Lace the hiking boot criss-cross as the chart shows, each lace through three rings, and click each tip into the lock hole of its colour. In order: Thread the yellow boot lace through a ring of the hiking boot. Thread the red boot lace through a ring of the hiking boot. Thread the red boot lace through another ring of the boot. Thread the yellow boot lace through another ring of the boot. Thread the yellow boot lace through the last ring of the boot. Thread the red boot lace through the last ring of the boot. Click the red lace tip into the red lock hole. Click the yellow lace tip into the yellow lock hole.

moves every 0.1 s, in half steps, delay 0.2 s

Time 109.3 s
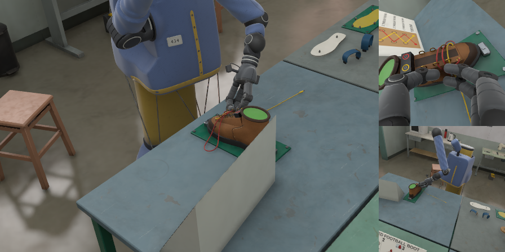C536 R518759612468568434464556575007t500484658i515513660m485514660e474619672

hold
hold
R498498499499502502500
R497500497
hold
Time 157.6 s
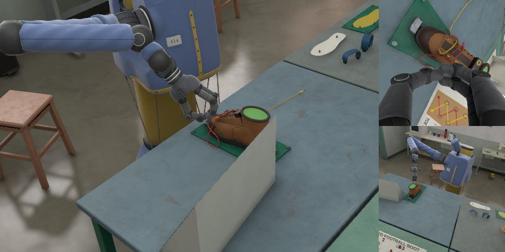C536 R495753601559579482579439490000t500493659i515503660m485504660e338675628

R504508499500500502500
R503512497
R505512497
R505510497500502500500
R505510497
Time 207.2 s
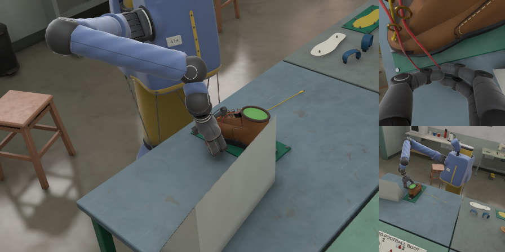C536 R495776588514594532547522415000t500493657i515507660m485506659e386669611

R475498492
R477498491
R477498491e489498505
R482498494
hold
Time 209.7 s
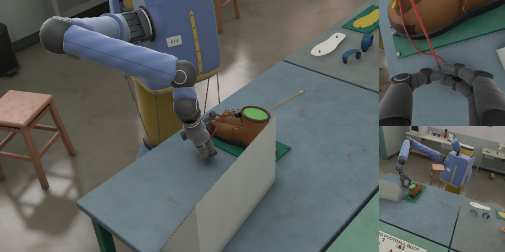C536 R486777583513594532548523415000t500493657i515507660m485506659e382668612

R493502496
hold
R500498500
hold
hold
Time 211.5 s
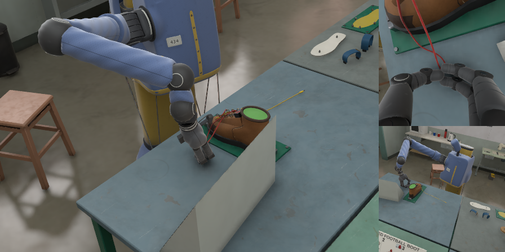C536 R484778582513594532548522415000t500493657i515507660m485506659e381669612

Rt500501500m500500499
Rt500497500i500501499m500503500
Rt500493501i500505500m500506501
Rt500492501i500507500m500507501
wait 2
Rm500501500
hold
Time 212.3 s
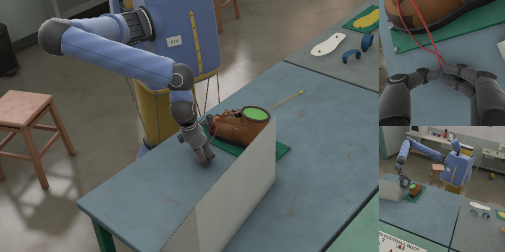C536 R484778582513594532548522415005t500485658i515513660m485513660e381669612

hold
hold
hold
hold
hold
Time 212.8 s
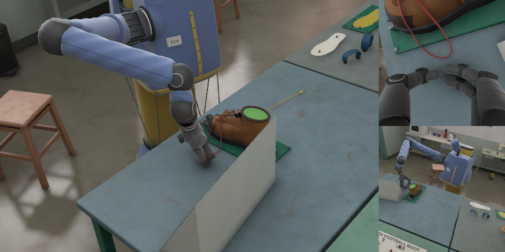C536 R484778582513594532548522415006t500485658i515514660m485514660e381669612

hold
hold
R509480504
R518468506
R531472507
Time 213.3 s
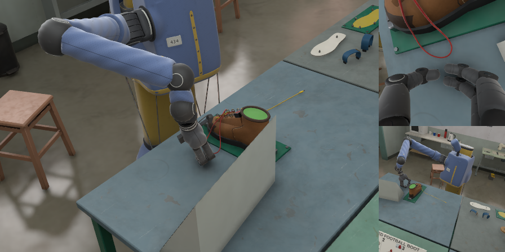C536 R484778582513594532548522415006t500485658i515514660m485514660e381669612

R541484508e536492495
R548494509e541496492
R546500509e539502490
R531500507
hold
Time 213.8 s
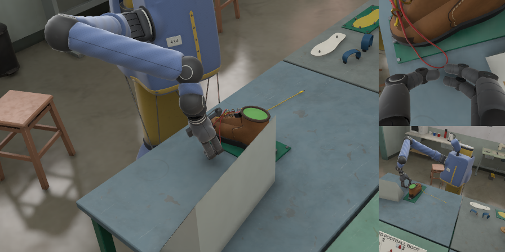C536 R494773583513594532548523415006t500485658i515514660m485514660e390666611

hold
hold
R509506510483518516500
R516516515470532530500
R518514514473526525500
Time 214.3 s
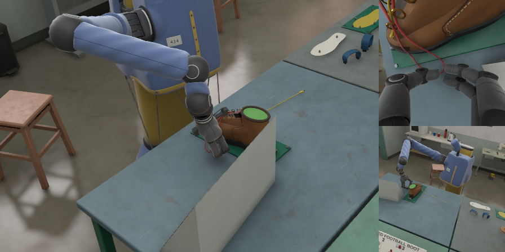C536 R496774584513594531546522414006t500485658i515514660m485514660e392666611

R510512508485514514500
R501512504
R499512504
R501506504
R501500504
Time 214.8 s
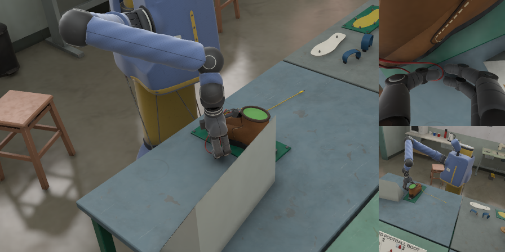C536 R498778585501599514528513405006t500485658i515514660m485514660e398664611

hold
hold
hold
R500500502
R501502504
R501502504e506500499
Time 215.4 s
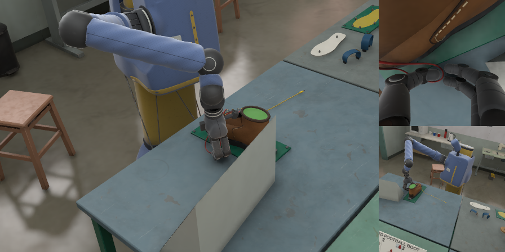C536 R499779585501599514528513405006t500485658i515514660m485514660e399664611

R501502504
R501502504
R500504502
R500496502
hold
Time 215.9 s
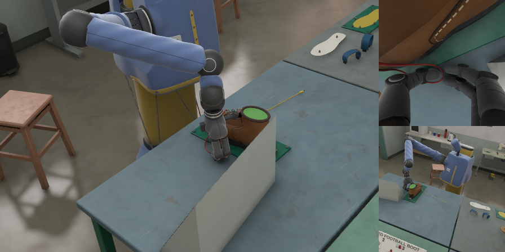C536 R499780586501599514528513405006t500485658i515514660m485514659e399664611

Rm500501501
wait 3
R500500502m500500501
R501502504
R501502504
R500498502
hold
hold
R501498504m500501501
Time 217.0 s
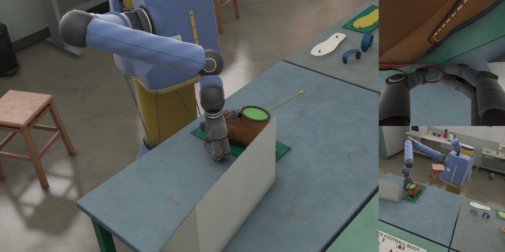C536 R499780586501599514528513405006t500485658i515514660m485513660e399664611

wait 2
Rt500505500i500495500m500496501
Rm500495500
R501498504i500495500m500495500
Rt500504500i500495500m500495500
Rt500504500i500495500m500495500
Rt500504500i500495500m500495500
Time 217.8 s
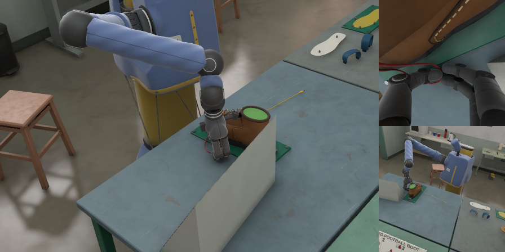C536 R499780586501599514528513405000t500490658i515508660m485508660e399664611

Rt500504500i500496500m500496500
Rt500501499i500498499m500498499
Rt500504497i500496497m500496498
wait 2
Ri500496498
R500496502
hold
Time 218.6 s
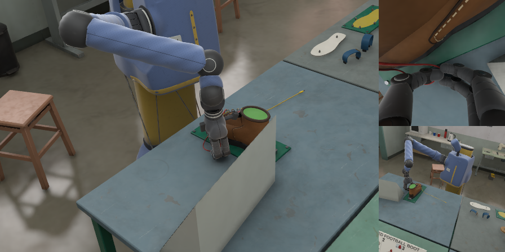C536 R499780586501599514528513405000t500493659i515505661m485504660e399664611

hold
hold
R499492502
R494490501
R490488500
R486490501
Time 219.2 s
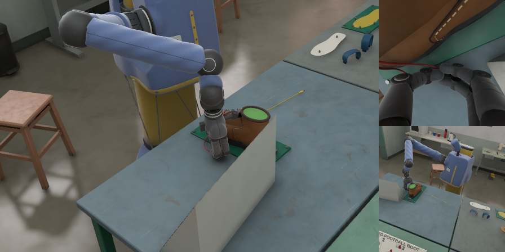C536 R498779586501599514528513405000t500493658i515504660m485504660e398664611

R482494500
R479498499500500502500
R477498497i500497498
R477496499
R477496499t500504498m500497498
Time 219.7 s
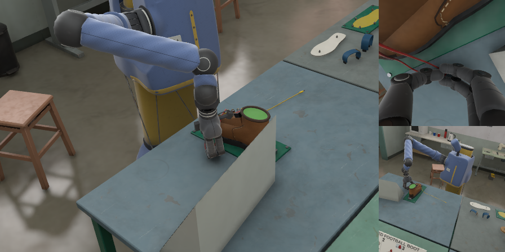C536 R493778585501599514528514405000t500493658i515504660m485504660e394664612

R477496499
R477498499i500496498e483500504
R479498499
R488496501
hold
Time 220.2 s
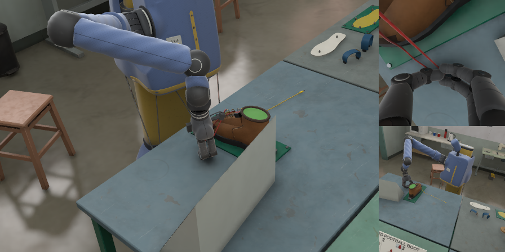C536 R486778584501599514528514405000t500493658i515504660m485504660e388663613

R500498502m500496498
hold
Rt500505497
hold
Ri500496497
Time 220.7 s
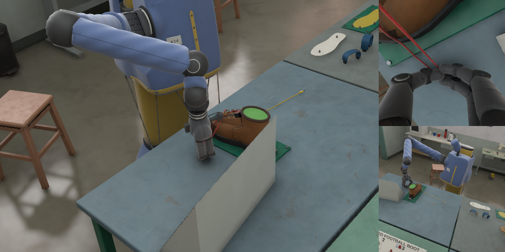C536 R486778584500599514528514405000t500493658i515504660m485504660e388663613

hold
hold
hold
hold
Rt500505497m500495497
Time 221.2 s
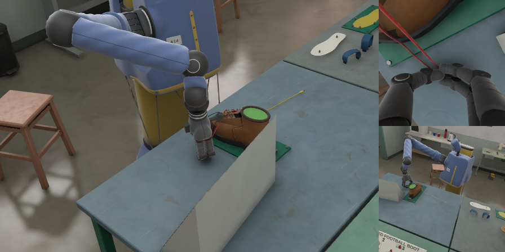C536 R486778584500599514528514405000t500494658i515503660m485504660e388663613

R500496502
R498496500i500495497
R495496497
R493496496t500506496
R493498496500500498500
R495498497
